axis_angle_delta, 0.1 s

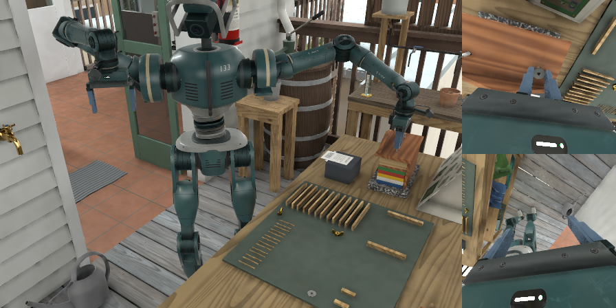R 351 -300 444, 0 0 -100, 0 -100 0, 110. L 228 701 195, 0 0 -100, 81 -59 0, 22. Base. Camera 1578 -11 920, -88 5 -47, 7 100 -3

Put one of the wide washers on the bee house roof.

right position: 0.0 0.0 0.0
left position: 0.0 0.0 -0.6; gripper: 1.9
